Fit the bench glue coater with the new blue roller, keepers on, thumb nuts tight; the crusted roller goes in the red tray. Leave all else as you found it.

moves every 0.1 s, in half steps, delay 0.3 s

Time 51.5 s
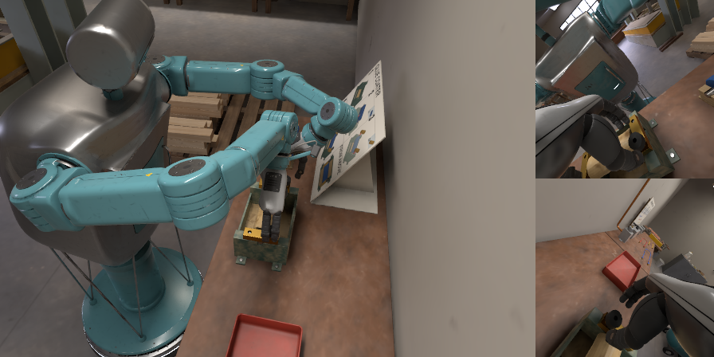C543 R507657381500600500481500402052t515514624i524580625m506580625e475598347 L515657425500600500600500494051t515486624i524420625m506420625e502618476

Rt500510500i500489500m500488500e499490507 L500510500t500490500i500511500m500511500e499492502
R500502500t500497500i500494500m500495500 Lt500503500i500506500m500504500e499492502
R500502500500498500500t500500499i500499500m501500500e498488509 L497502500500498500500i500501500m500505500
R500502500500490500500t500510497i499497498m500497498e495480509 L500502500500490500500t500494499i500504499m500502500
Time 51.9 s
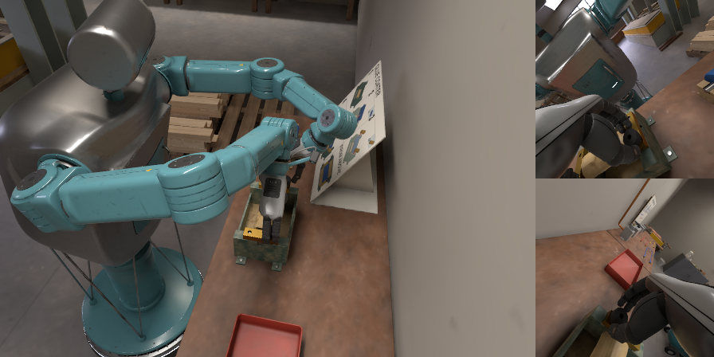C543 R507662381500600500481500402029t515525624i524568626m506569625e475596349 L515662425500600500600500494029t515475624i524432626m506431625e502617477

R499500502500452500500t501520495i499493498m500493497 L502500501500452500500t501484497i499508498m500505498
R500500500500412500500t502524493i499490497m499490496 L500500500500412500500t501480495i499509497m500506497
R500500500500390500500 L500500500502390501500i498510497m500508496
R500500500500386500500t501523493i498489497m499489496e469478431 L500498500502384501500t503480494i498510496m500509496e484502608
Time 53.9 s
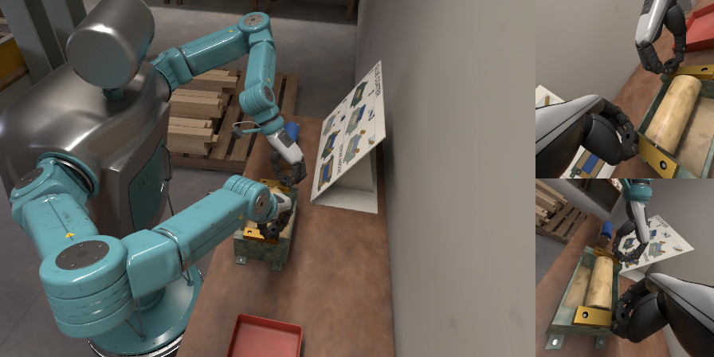C543 R507662382500600499559501581020t515528624i525563626m506564625e450598307 L516662425500600500413500549020t514472624i525437625m506436625e494600509

R503500497500390500500e563536559 L497500495502390501500t507478493i497513496e513494393
R501500498500386500500 L497500495501386498500e502482391
R501500498500384500500 L497500495501384498500e495484401
R503500500500384500500 L497502495503384500500e484476405
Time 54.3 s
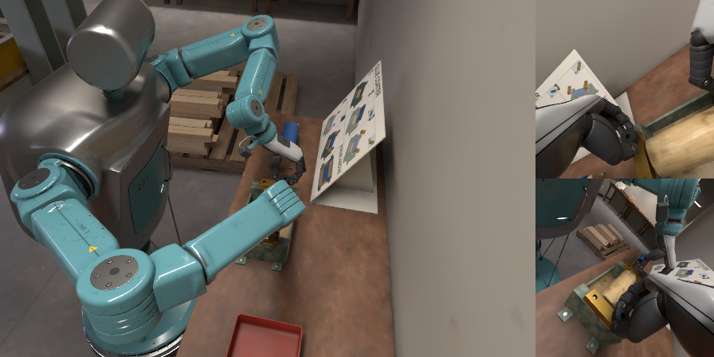C543 R507662381500600499498501600020t515528624i525562625m506564625e458609310 L516662425499600500401499486020t514472624i525437625m506436625e498597493

R503500500499384502500 L500500494502386501500e482476413
R503500500499410502500 L500500494500410500500e485486440
R502500501499454502500 L500500494500454500500
R500500500500486500500
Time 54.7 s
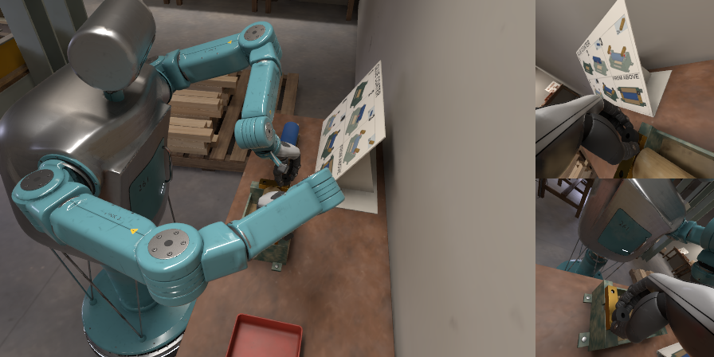C543 R507662381501600500425501566020t515528624i525562625m506564625e471612327 L516662425500600500444500417021t517472624i524436626m506436625e497593473

L500500494500498500500
hold
Lt502479493
Rt501517495i498492497m500491496 L501500496t501484495i498511496m500508497
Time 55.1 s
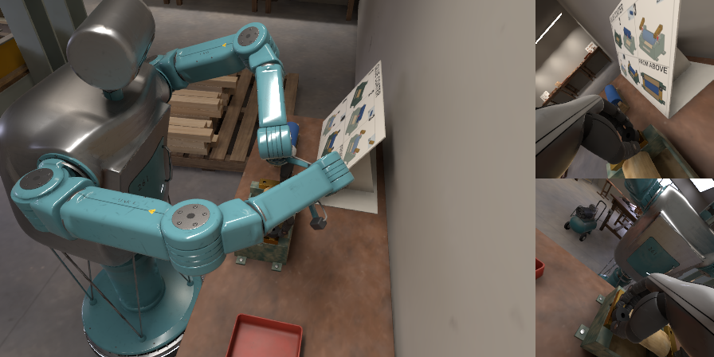C543 R507662381500600500405500531020t515528624i525562625m506564625e475612337 L515662425500600500481500402021t518472624i524436626m506436625e495591465

Rt500506499i499497499m500497499 Lt500495499i499504499m500503499
Rt500499500i500501500m500501500 L501500496500502500500t500501500i500499500m500499500
R502500501t500499500i500501500m500501500 Li500499500m500499500
R502500501500510500500t500499500i500502500m500502500 L501502496500510500500t501502500i500499500m500499500
R500500500500548500500t500498500i500502500m500502500 L501502498498548499500t501503500i500499500m500499500
R500500500500588500500t500495500i500507500m500505500e467498427 L501500498498590499500t500505500i500495500m500496500e496472541
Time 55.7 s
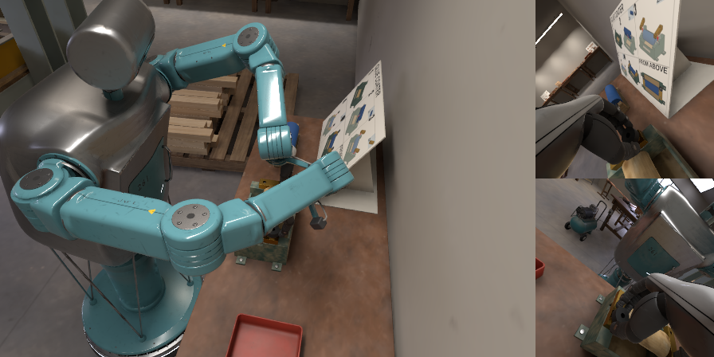C543 R507662381500600500405500531024t515526625i525564626m506566626e475612337 L515662425500600500481500402024t517473624i524433626m506434625e495591465

R498500499500610500500i500507500 L498498499500610500500t498504500i500495499m500495499
R498498499500616500500t500498500i499505500e442490405 L500498500500614500500i500497499m500495499e494476571
R500500500502616501500i499501500 L500500500500614500500t498501500m500497500
R500500500503614500500e433474421 L500500500500614500500i500501500m500500501e495490595
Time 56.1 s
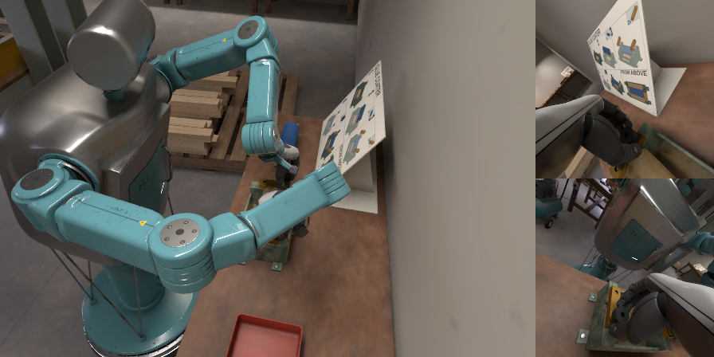C543 R507662381501600499426501567032t515523625i525569626m506570626e472612330 L516662424500600500442500419031t518476624i524430626m506431625e494589469

R500500500501608498500 L500498500499606502500
R500498500501602498500e446444462 L499498502499600502500
R500498500501592498500 L500500503497590500500
R500498500503580500500e470432498 L502500501498578499500e486516575
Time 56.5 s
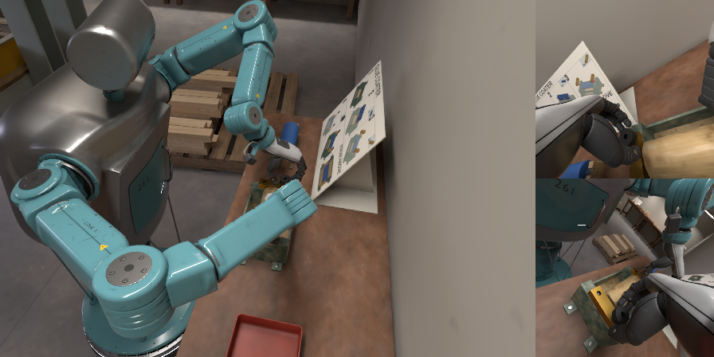C543 R507662381500600499499501600035t515522625i524571626m506571626e459609312 L515662424500600501401500488035t516478624i524428625m506428625e494585486

R499500502503572500500 L502502501500570500500
R499500502502570501500e490452515 L502500501499568502500e485508545
R499500502500570500500 L502500501499570502500
R500500500500572500500 L502500501500572500500e489506528
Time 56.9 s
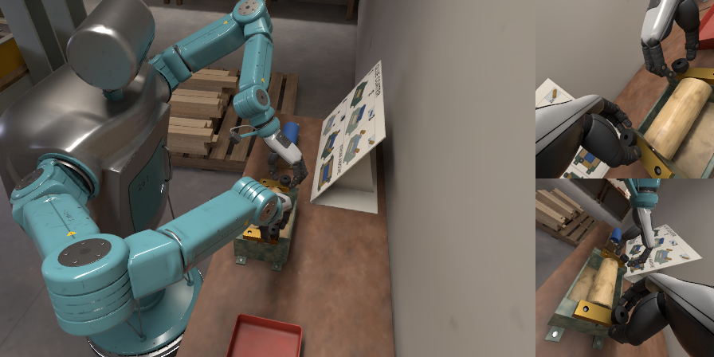C543 R507662381500600499559501581035t515522625i524571626m506571626e450597307 L515662424501600500413500549034t516478624i524429625m506428625e491588504

R503498500501572498500 L502500501500572500500
R503498500501574498500 L503498500498570499500e510550522
R502498501500574500500 L503500500497572500500
R502500501500574500500 L500502503500574500500
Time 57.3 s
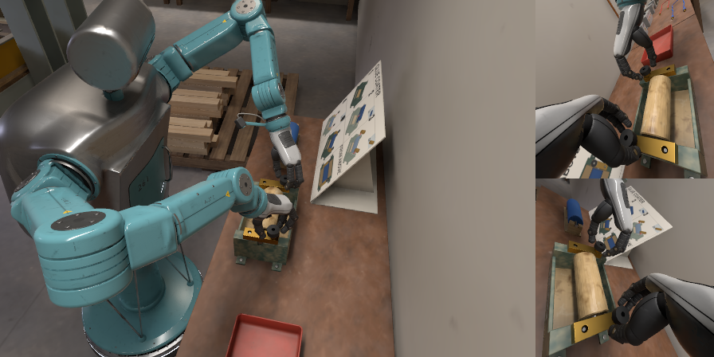C543 R507662381499600500590501543035t515522625i524571626m506571626e450588311 L515662425500600501447499585034t516478624i524429625m506428625e489590512

R502502501500582500500 L499500502500584500500
R500502500500592500500 L498500499500594500500
R502500501500602500500e547486590 L500500500498604499500e534544442
R500500500500610500500 L500500500498610499500
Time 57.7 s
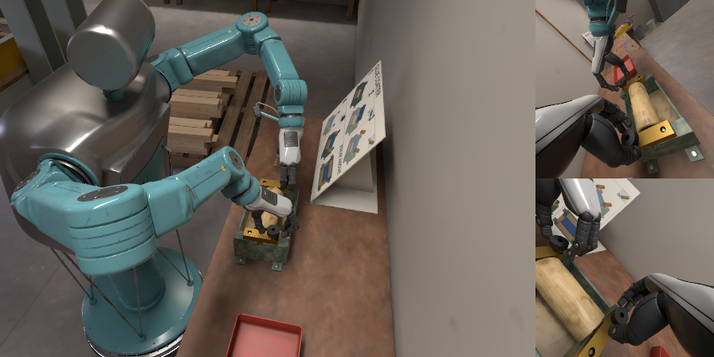C543 R507662381500600500600500490035t515522625i524571626m506571626e456585319 L515662425500600500497500600034t516478624i524429625m506428625e491601515

R500498500500614500500e540502592 L498500499500616500500e531522403
R500500500499616502500 L498502499500616500500
R500502500499616502500 L501502498501616498500e517502385
R500502500500614500500 L502502501501616498500
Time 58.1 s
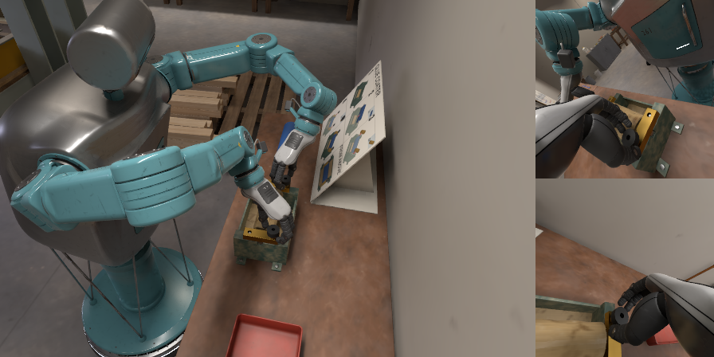C543 R507662381500600501566500425035t515522625i524571626m506571626e465583336 L515662425500600500566500575034t516478624i524429625m506428625e498611504

R500500500500584500500 L500500500501586498500
R500500500500540500500 L500500500501542498500
hold
hold
